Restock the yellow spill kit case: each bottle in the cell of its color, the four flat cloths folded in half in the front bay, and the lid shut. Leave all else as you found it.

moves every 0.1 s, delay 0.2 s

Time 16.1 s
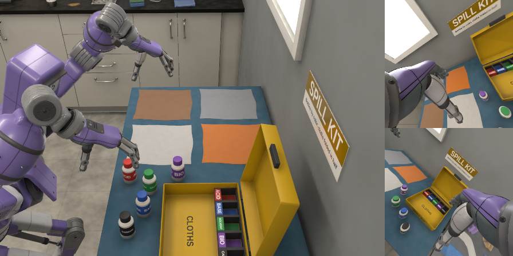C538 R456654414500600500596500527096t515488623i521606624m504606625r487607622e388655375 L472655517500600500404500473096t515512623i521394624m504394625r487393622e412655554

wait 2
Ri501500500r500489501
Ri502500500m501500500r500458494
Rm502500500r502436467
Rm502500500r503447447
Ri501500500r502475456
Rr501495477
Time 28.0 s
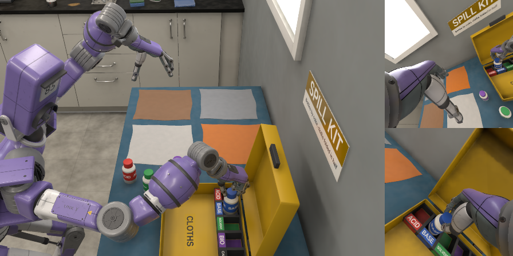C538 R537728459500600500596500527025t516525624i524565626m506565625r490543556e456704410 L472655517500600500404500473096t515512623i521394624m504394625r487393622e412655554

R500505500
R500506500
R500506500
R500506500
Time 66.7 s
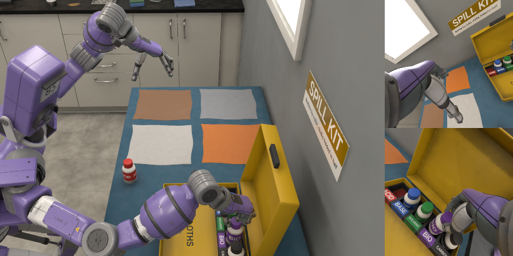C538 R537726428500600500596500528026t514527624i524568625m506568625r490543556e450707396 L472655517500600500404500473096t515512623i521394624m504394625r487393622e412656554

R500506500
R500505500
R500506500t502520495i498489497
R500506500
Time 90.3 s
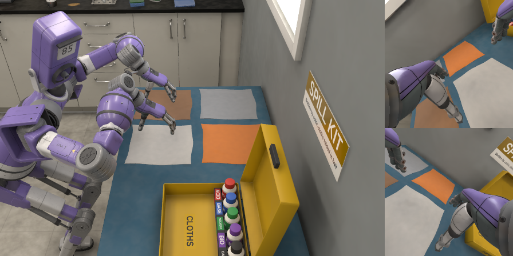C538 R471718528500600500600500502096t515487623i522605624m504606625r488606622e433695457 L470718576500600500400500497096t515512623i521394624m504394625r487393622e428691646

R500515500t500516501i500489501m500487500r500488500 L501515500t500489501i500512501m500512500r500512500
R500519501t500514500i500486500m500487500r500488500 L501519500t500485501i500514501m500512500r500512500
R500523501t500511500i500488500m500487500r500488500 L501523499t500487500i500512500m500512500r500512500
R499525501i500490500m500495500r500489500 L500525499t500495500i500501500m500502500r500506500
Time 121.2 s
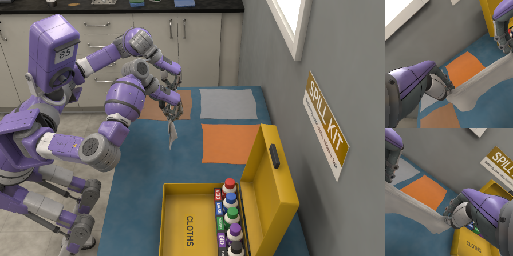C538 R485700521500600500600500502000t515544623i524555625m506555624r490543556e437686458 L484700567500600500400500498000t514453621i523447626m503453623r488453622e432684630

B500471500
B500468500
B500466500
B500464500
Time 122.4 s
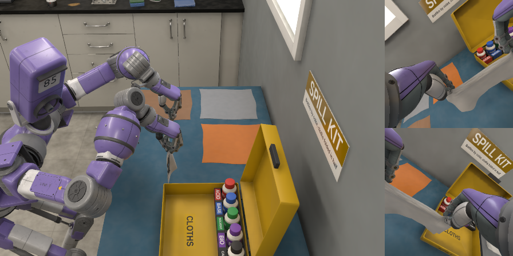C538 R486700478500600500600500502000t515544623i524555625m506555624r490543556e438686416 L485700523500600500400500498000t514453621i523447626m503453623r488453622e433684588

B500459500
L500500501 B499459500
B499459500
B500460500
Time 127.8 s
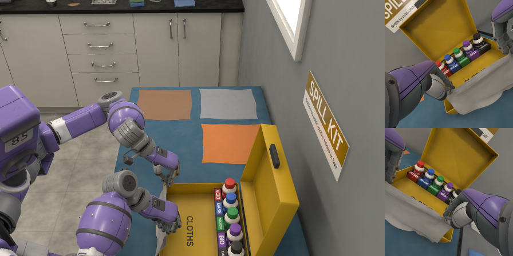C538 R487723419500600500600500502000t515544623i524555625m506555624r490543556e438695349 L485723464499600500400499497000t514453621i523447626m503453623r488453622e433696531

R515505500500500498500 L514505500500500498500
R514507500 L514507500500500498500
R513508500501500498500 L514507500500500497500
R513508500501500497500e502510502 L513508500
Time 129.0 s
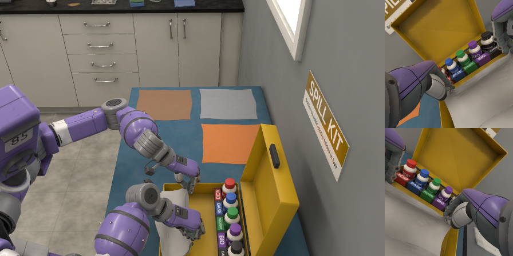C538 R504732420508600500600492503000t515544623i524555625m506555624r490543556e441702353 L503732465508600500400508497000t514453621i523448626m503453623r488453622e436702528

R511511500500500498500 L511511500
R510512500500500498500 L510512500500500498500
R509513500500500497500 L510513500500500497500
R509513500 L509513501
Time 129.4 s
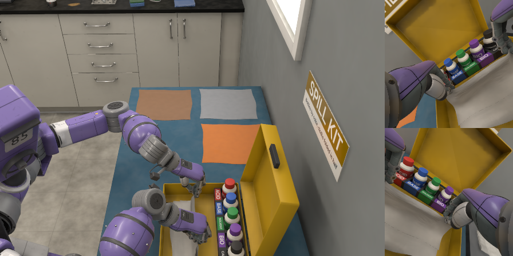C538 R509736420512599500599488503000t515544623i524555625m506555624r490543556e442705354 L507736465511599500401511498000t514453621i523448626m503453623r488453622e437704527

R509513500500500498500 L509513501500500498500
R510512500500500498500 L509512500500500498500
R509512500500500498500 L509512500500500497500
R508511500500500498500 L508510500
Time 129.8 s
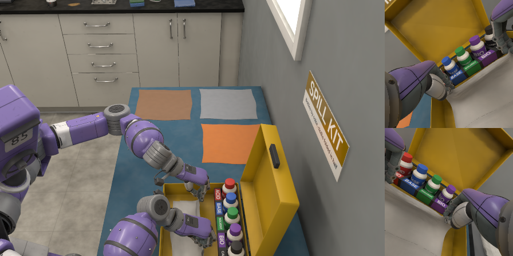C538 R513742420515599500599485503000t515544623i524555625m506555624r490543556e442708355 L511742465514599501401514498000t514453621i523448626m503453623r488453622e437707527

R506508500500500498500 L506509500
R505506500e500500500 L505506500500500499500
hold
hold
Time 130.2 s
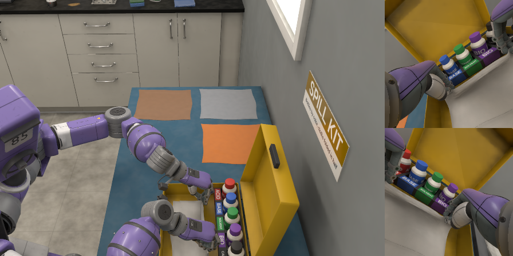C538 R516745420517599500599483503000t515544623i524555625m506555624r490543556e442711356 L514746465517599501401517498000t514452621i523448626m503453623r488453622e437709526

hold
hold
R498498500 L498498500
R495496500 L496496500
R493494500 L493494500
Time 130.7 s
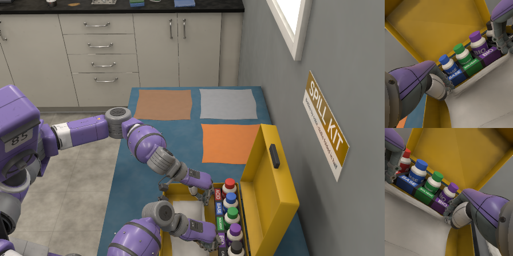C538 R516746420517599500598483503000t515544623i524555625m506555624r490543556e442710356 L515746465517599501402517498000t514453621i523448626m503453623r488453622e437710526

R491492499500500501500 L490492500499500501500
R489490499 L488490499
R488489500500500501500 L488489500500500501500
R487490500500500501500 L488489500500500501500
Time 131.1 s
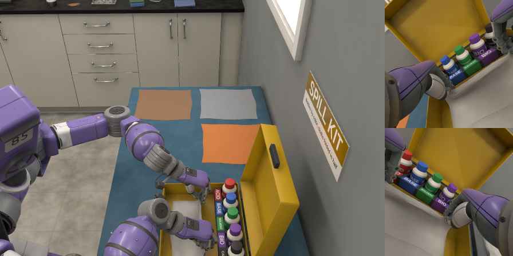C538 R513743420517599500599483503000t515544623i524555625m506555624r490543556e442709354 L512743465517599500401517498000t514453621i523448626m503453623r488453622e437709527

R487490500500500502500 L488489500500500502500
R487489500 L487489499
R487488500 L487489500500499501500
R487489499500500501500 L487489500500499502500
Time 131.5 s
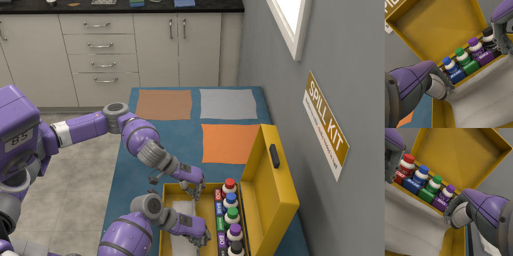C538 R508739420515599500599485503000t515544623i524555625m506555624r490543556e441708353 L506739465515599500401515498000t514452621i523448626m503453623r488453622e436707529

R487490500500500502500 L488489500
R488489500500500502500 L488488499500500502500
R488488500500500502500e498490497 L488488500
R488488500500500502500 L488488500500500502500
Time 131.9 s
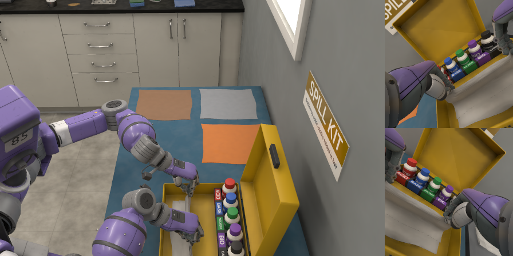C538 R502734420513599501599487502000t515544623i524555625m506555624r490543556e440705351 L501734465513599500401513497000t514452621i523448626m503453623r488453622e435704530

R488488499500500502500 L488489500
R488488499500500502500 L488489500500500502500
R487489500500500502500 L487489500
R487490500500500502500 L487490500500500502500
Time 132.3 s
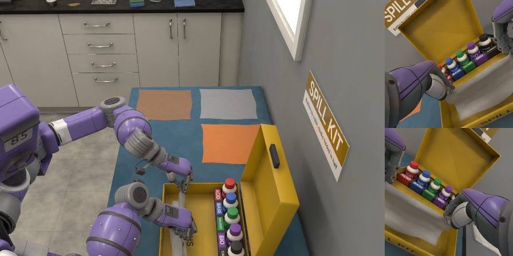C538 R497729420511599501599489502000t515544623i524555625m506555624r490543556e439702350 L496730465511599500401511497000t514452621i523448626m503453623r488453622e434702531

R486492500 L486492500
R486496500 L486496500
R487501500 L487500499
R491505500 L491505499
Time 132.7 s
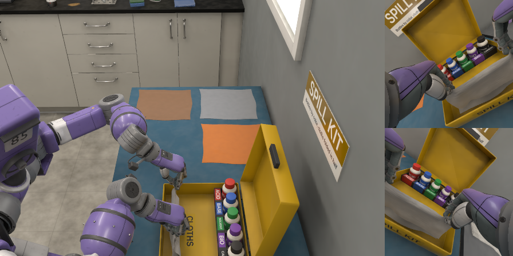C538 R492726419509600501600491502000t515544623i524555625m506555624r490543556e439700349 L490726465509600500400509497000t514452621i523448626m503453623r488453622e433699532

R496508500 L496509500
R499509500 L499510500
R500508500 L501507500
L501504500
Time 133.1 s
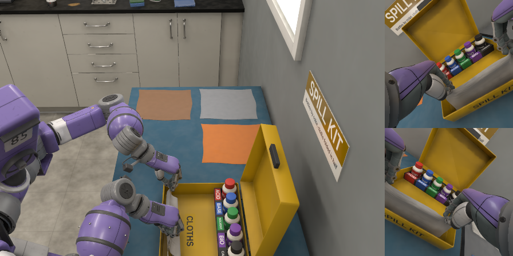C538 R488728420509600501600491502000t515544623i524555625m506555624r490543556e438701348 L487728464509600500400509497000t514452621i523448626m503453623r488453622e433700533

R501502500
hold
R500500500
hold
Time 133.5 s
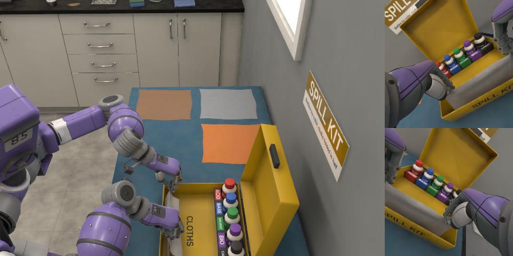C538 R489730419509600501600491502000t515544623i524555625m506555624r490543556e438702348 L487730464509600500400509497000t514452621i523448626m503453623r488453622e433701533

hold
R502502500 L501502500
R504505500 L504505500
R507508500500500499500 L507508500500500499500
R509510500 L509510500
R511511500499500499500 L510511501501501498500
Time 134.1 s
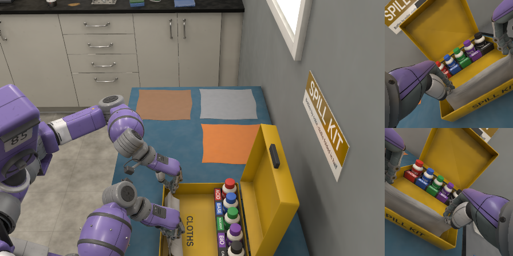C538 R489730419509600501600491502000t515544623i524555625m506555624r490543556e438702348 L488730464509600500400509497000t514452621i523448626m503453623r488453622e433701533

R513512500500500499500e501503501 L513512501
R514511500500500498500 L514512500500500498500
R515511500500500498500 L514511500
R514511501 L514510500500500498500e502502497
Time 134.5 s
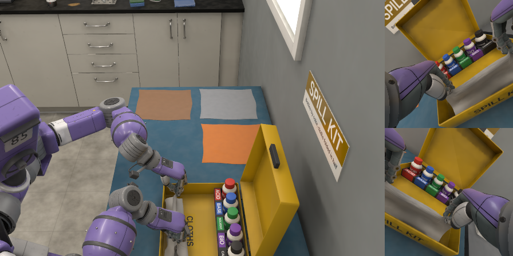C538 R494735420510599500599490503000t515544623i524555625m506555624r490543556e438704349 L492735465511599501401511498000t514452621i523448626m503453623r488453622e433704533

R515511500500500498500 L515510500
R514510500 L515510500500500498500
R515510500500500498500 L515510501
R515510501 L515511501500500498500
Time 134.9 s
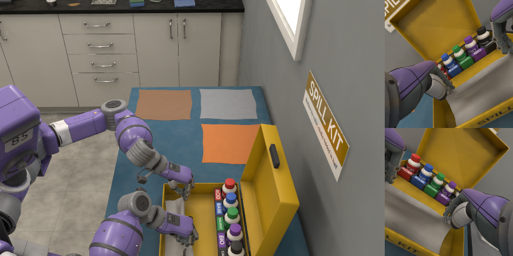C538 R500739420513599500599487503000t515544623i524555625m506555624r490543556e439707350 L498739465513599501401513498000t514452621i523448626m503453623r488453622e434706531

R515510500500500498500 L515510501
R514511500 L515510500500500498500
R514511500500500498500 L514510500
R514510500 L513510500500500498500
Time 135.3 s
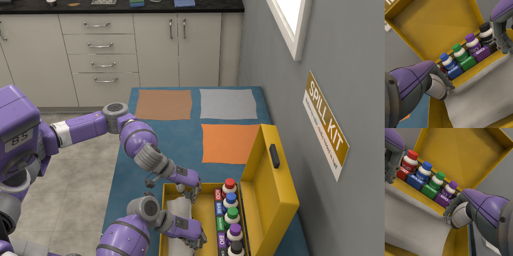C538 R506743420515599500599485503000t515544623i524555625m506555624r490543556e440709352 L505743465515599501401515498000t514452621i523448626m503453623r488453622e435708530

R512508500500500498500 L512509500
R510506500 L510507500
R507505500 L507504500
L503502501
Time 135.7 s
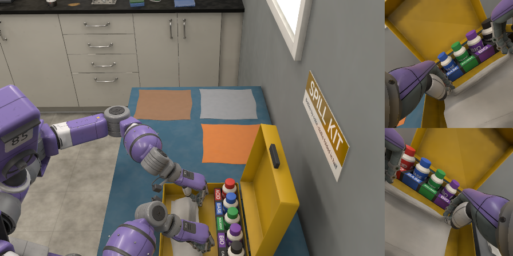C538 R512747420517599500599483503000t515544623i524555625m506555624r490543556e441712354 L510747465517599501401517498000t514452621i523448626m503453623r488453622e436710528

L501501500
hold
L500500500
L500500500500500499500
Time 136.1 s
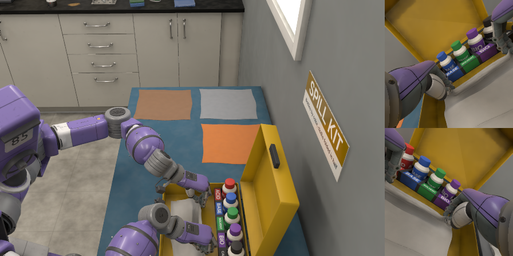C538 R513749420517599500598483503000t515544623i524555625m506555624r490543556e441712354 L512749465517599501401517498000t514452621i523448626m503453623r488453622e437711527

R502498500500500499500 L501499500
R503497500e500496500 L503498500500499498500
R504497500500500498500e500495500 L504496500
R504497500 L503496500500500498500
R504497500501500498500 L503497500500500498500
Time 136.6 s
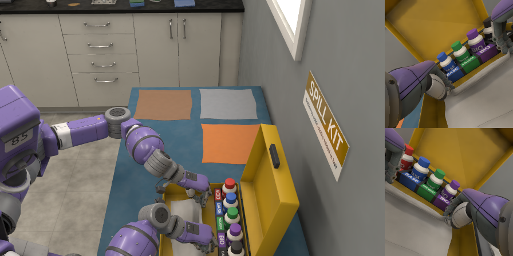C538 R514748420518598500598482503000t515544623i524555625m506555624r490543556e441712354 L513748465518598501402518498000t514452621i523448626m503453623r488453622e437711527

R503497500 L503497501500500498500
R502498500500500499500 L502498500
hold
hold
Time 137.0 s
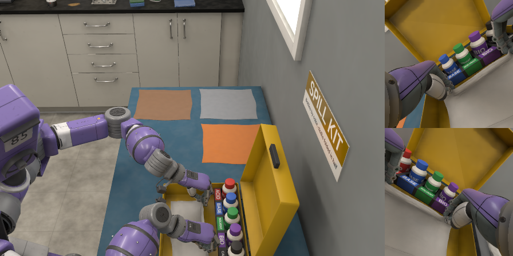C538 R516747420521598501598479502000t515544623i524555625m506555624r490543556e441711354 L514747465521598501402521497000t514452621i523448626m503453623r488453622e437710527

hold
Rt502514495i498492497m499493497 Lt505479489i496522490m501503498r500499500
Rt501502499i499500499m500500499r500498504 Lt503495497i497508496m501495500r499492500
Rt501489501i500508500m500508500r500497507 Lt501513502i499491500m500489501r500485500
Rt500484501i500510500m501510500r500499506 Lt501520503i499486500m500487502r500483500
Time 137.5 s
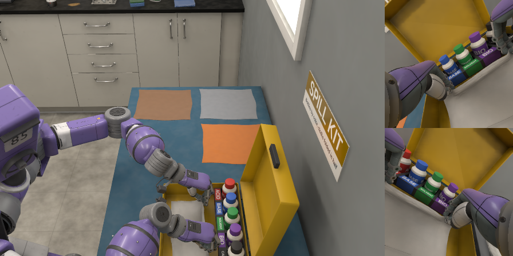C538 R516746420521598501598479503000t515544623i524555625m506556625r490543556e442711355 L514747465521598501402521497000t514452621i522448626m503453623r488452622e437710527

Rt500483502i500510501m500510501r500499506 Lt502524504i499483500m500490501r501489500
Rt500491501i500505501m500505501r500500504 Lt501515503i499491499m501490502r500494500
Lt500504501i500498499
Li500503499m500495501
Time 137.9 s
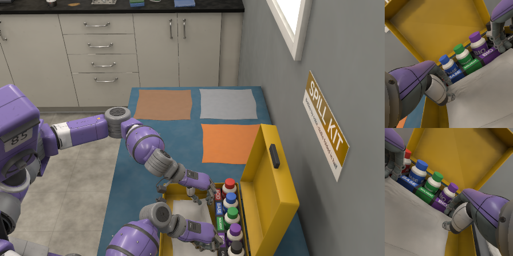C538 R516746420521598501598479503022t515529624i524565625m506566625r490541564e442711355 L514747465521598501402521497020t515471624i521433626m504440624r488436622e437710527

Rt500501500m500499500
hold
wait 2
R499497500 L500497500
R498493500500500501500t500497500i500502500m500503500 L499493501500500501500t500502500i500497500m500497500r500497500
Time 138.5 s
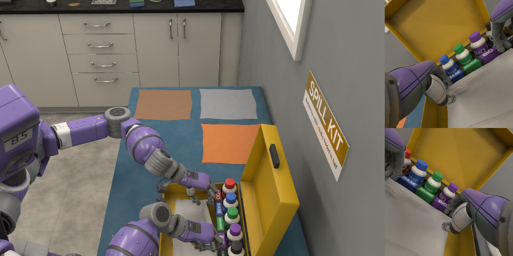C538 R516746420521598501598479503023t515528624i524566626m506566625r490540566e442711355 L514747465521598501402521497023t515473625i521434625m504434625r487434622e437710527

R497488499500500502500t500492500i500508500m500508500 L497488501500500502500t500508500i500492500m500492500r500491500
R496485499500500503500t500491500i500509500m500509500 L496484501500500503500t500509500i500491500m500491500r500491500
R495482499500500504500 L495481500499500504500
R493481500500500504500 L494481500500500504500
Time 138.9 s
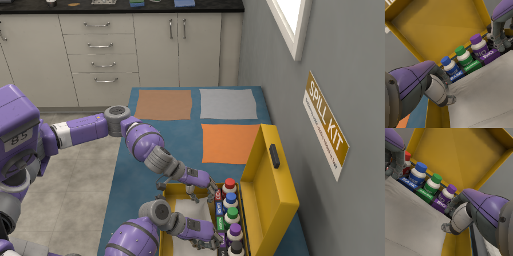C538 R515743420519598501598481503032t515524624i524570626m506570625r490540566e442710354 L514743465519598501402519497032t515477625i521430625m504430625r487429622e437709527

R492482500500500504500 L493482500500500504500
R493484500500500504500 L493485500500500504500
R494487500500500504500 L494487500500500504500
R496491500500500503500 L496491500
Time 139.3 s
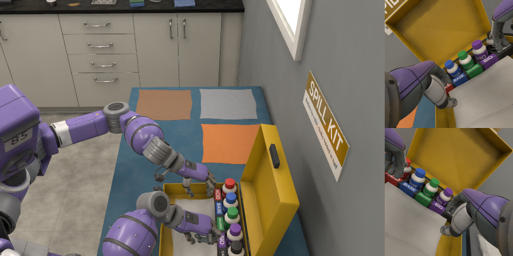C538 R512736420514599501599486503041t515519624i524575626m506575625r490540566e442706355 L511736465514599500401514497041t515482625i521425625m504425626r487425622e437705526

R498495500 L498495500
hold
hold
hold
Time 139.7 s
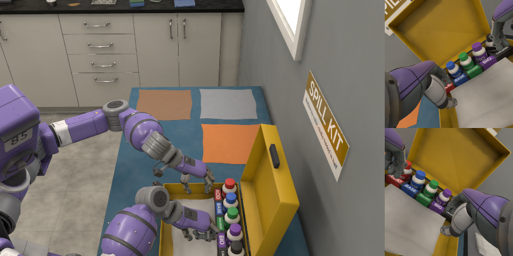C538 R510733420510599501599490503041t515519624i524575626m506575625r490540566e442703355 L509733465511599500401511497041t515482625i521425625m504425626r487425622e437702526

R501497500500500501500 L501497500500500501500
R502492500500500502500 L502492500500500503500
R503487500500500503500 L503487500500500504500
R504484500499500504500 L504484500500500505500
R505481500499500505500e503484509 L505482500500500505500
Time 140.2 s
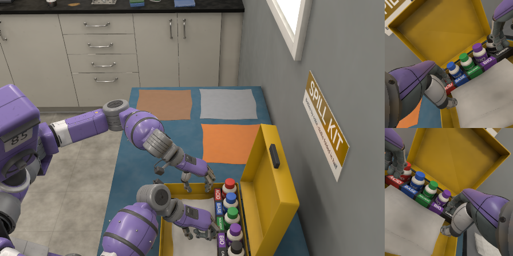C538 R511731420508600501600492502041t515519624i524575626m506575625r490540566e442703356 L510731465508600500400508497042t515482625i521425625m504425626r487425622e438701526

R505481500500500505500 L505482499500500505500
R504484500500500504500 L504485500500500504500
R503490500 L502489500
R502495500500500501500 L501494500500500501500
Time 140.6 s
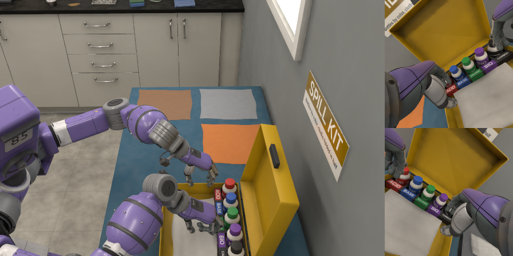C538 R512723420502600500600498503041t515519624i524575626m506575625r490540566e444697360 L511723465501600500400501497042t515482625i521425625m504425626r487425622e439697522

hold
hold
hold
Lt500501500i500498501
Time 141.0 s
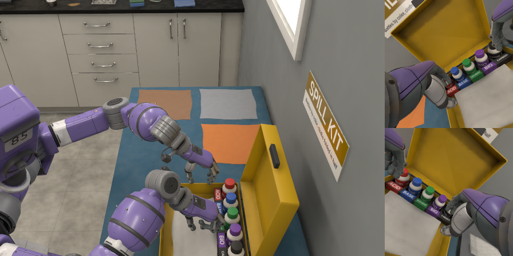C538 R513721420500600500600500503041t515519624i524575626m506575625r490540566e444696361 L512721465500600500400500498042t515482625i521425625m504425626r487425622e440695520

Lt500507501i501491502m500495501r500505498
R500500500 Lt500518501i502482501m501485501r501520487
Lt500526500i502474499m502475501r502535463
Lt501524497i502481498m502474499r503530454
Li501488497r502515462
Li501496498
